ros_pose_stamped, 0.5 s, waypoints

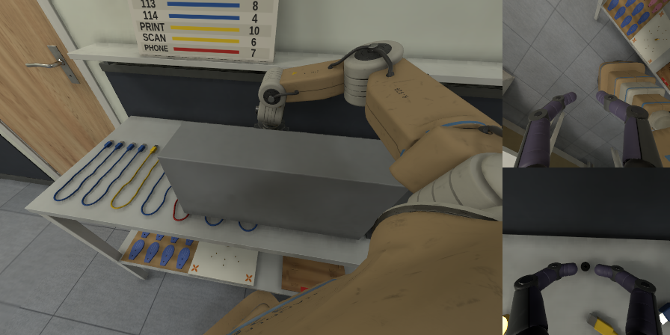R 551 -489 36, 46 -48 -74, -72 -69 0, 23, tips 0 -20 130, 0 19 131. L 318 410 223, 0 0 -100, 0 -100 0, 30, tips 0 24 146, 0 -23 147. Base. Head -37 46. Camera 94 -48 479, 56 -41 -72, -60 -80 0
right_pose: {position: {x: 0.5508, y: -0.4893, z: 0.0362}, orientation: {x: 0.859, y: -0.366, z: 0.329, w: 0.140}}
right_gripper: {position: 0.0229}
right_thumb: {thumb_x: 0.0000, thumb_y: -0.0203, thumb_z: 0.1304}
right_index: {index_x: 0.0000, index_y: 0.0192, index_z: 0.1308}
left_pose: {position: {x: 0.3181, y: 0.4098, z: 0.2229}, orientation: {x: -1.000, y: 0.000, z: 0.001, w: 0.000}}
left_gripper: {position: 0.0298}
left_thumb: {thumb_x: 0.0000, thumb_y: 0.0235, thumb_z: 0.1459}
left_index: {index_x: 0.0000, index_y: -0.0229, index_z: 0.1467}
base: {forward: 0.0000, left: 0.0000, turn_left: 0.000}
head: {pan: -0.638, tilt: 0.801}

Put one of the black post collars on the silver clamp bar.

right_pose: {position: {x: 0.5587, y: -0.4963, z: 0.0025}, orientation: {x: 0.857, y: -0.367, z: 0.333, w: 0.137}}
right_gripper: {position: 0.0231}
right_thumb: {thumb_x: 0.0000, thumb_y: -0.0204, thumb_z: 0.1304}
right_index: {index_x: 0.0000, index_y: 0.0189, index_z: 0.1306}
left_pose: {position: {x: 0.3184, y: 0.4098, z: 0.2229}, orientation: {x: -1.000, y: 0.000, z: 0.001, w: 0.001}}
left_gripper: {position: 0.0303}
left_index: {index_x: 0.0000, index_y: -0.0232, index_z: 0.1468}
head: {pan: -0.636, tilt: 0.800}
